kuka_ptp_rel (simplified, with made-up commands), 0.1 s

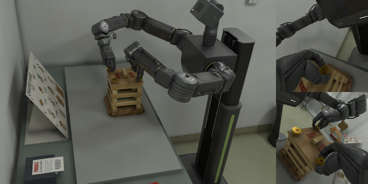R joints 110 36 -102 79 139 -76 -65, 526 -103 1057, 0 0 -100, -23 97 0, 24, tips 13 20 105, 20 57 106, 6 57 105, -9 34 56, -18 33 50. L joints 106 35 -90 104 132 -70 -50, 404 19 1059, 0 0 -100, 45 90 0, 31, tips 13 -18 104, 20 -61 106, 5 -62 105, -9 -34 55, -18 -33 50. Torso joints 668. Base. Camera 770 1274 1788, -24 -82 -53, -97 25 5

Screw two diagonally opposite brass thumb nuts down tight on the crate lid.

R: PTP_REL {A1 3.25, A2 2.41, A3 -3.52, A4 5.31, A5 -2.34, A6 7.41, A7 10.20}
R: GRIP(8.2)
R: SET_thumb({thumb_x 0.0, thumb_y 2.1, thumb_z 0.1})
R: SET_index({index_x 0.1, index_y 2.1, index_z 0.1})
R: SET_middle({middle_x -1.0, middle_y 3.6, middle_z 0.1})
L: PTP_REL {A1 4.60, A2 1.32, A3 -4.20, A4 4.31, A5 -5.54, A6 5.86, A7 14.19}
L: GRIP(32.9)
